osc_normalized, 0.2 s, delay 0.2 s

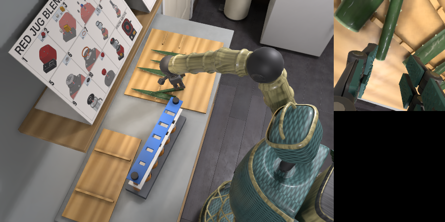R 669 -188 939, 0 -36 -93, 73 -63 25, 44. Base. Camera 145 605 2223, 31 -41 -86, -80 -60 0

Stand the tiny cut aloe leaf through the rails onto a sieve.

[-0.016, -0.017, -0.035, 0.062, 0.076, 0.011, 0.32, 0.000, 0.000, 0.000]
